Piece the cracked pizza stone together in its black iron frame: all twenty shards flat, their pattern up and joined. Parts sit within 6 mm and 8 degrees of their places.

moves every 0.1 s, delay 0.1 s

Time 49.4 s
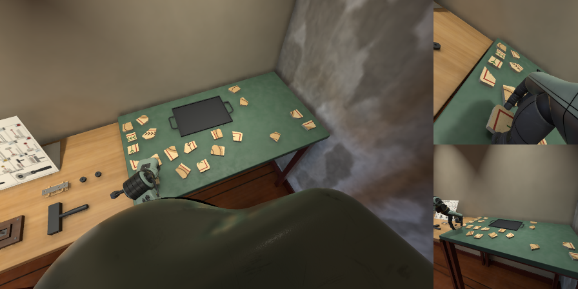C558 R429702332500600500476500597031t519522649i519590650m508554575r486552568e497668243

R492500494500497501500 B500500486
R492500493500497500500 B500500485
R491499492500497500500 B500500485
R490500492500497500500 B500500484
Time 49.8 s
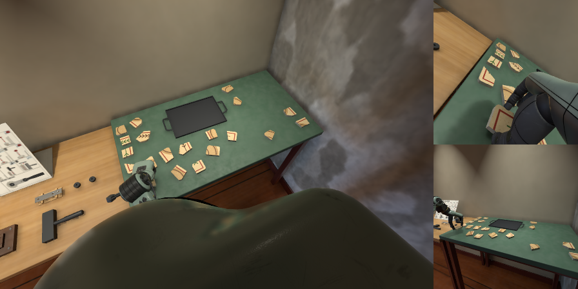C558 R426702329500600500472500596031t519522649i519590650m508554575r486552568e497668243

R490500491500497500500 B500500484
R490500491500497500500 B500500483
R489500490500497500500 B500500482
R489500490499497500500 B500500481
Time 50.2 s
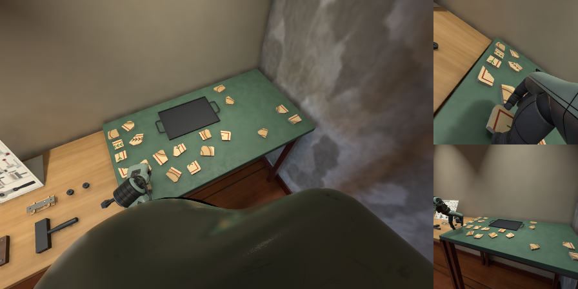C558 R421702325500600500468500595031t519522649i519590650m508554575r486552568e498668243

R489499489499496501500 B500500481
R488499489500496501500 B500500480
R488500488500496500500 B500500480
R488500488500496500500 B500500479
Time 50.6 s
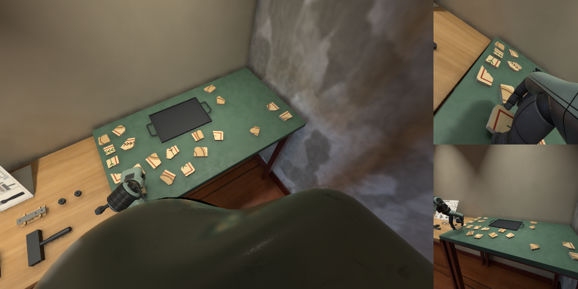C558 R416702320500600500462500593031t519522649i519590650m508554575r486552568e498668243

R488500487500496500500 B500500479
R488500486499496500500 B500500478
R488499486499496500500 B500500478
R488499486500496501500 B500500477
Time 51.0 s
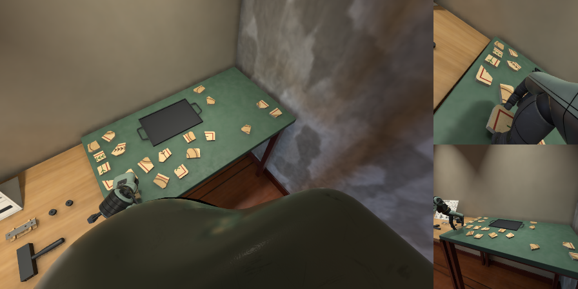C558 R411703314500600500457500590031t519522649i519590650m508554575r486552568e497668244

R488500485500495501500 B500500477
R488500484500495500500 B500500477
R487500484500496500500 B500500477
R488500484499496500500 B500500476
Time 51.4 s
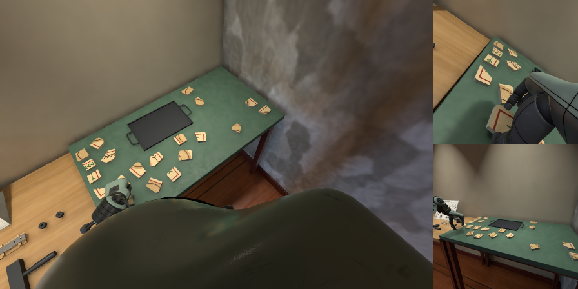C558 R405702308500600500451500587031t519522649i519590650m508554575r486552568e497668244

R488500484499495500500 B500500476
R488499483500495500500 B500500476
R489499482500495500500 B500500476
R489500482499495500500 B500500475
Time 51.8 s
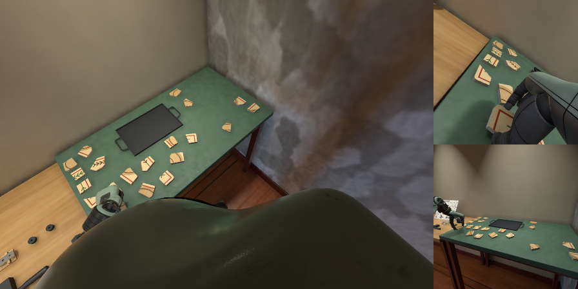C558 R400702300500600500445500583031t519522649i519590650m508554575r486552568e497668245

R489500482499495501500 B500500475
R489500482499495501500 B500500476
R490500481500495500500 B500500476
R490499481500495500500 B500500475
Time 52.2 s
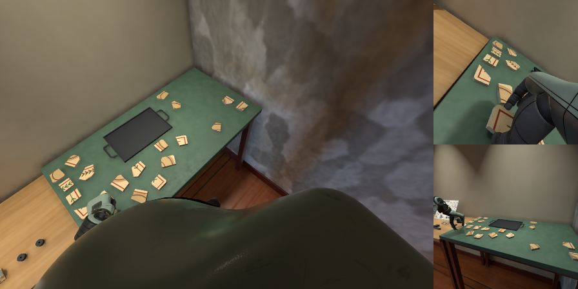C558 R395703292500600500438500579031t519522649i519590650m508554575r486552568e496668245

R490499481499495500500 B500500475
R491500481499495500500 B500500476
R491500480500495500500 B500500476
R491500480500495500500 B500500476
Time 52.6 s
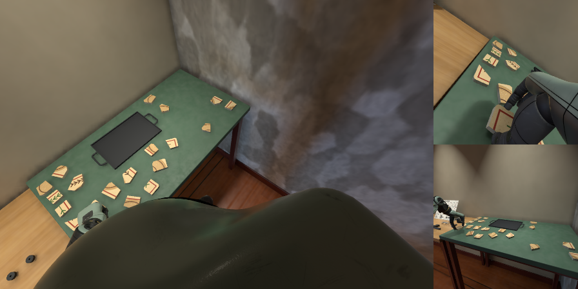C558 R391702283500600500433500574031t519522648i519590650m508554575r486552568e495668245

R492500480499495500500 B500500476
R493500480499495500500 B500500476
R493499481500496500500 B500500477
R493499481500496501500 B500500477
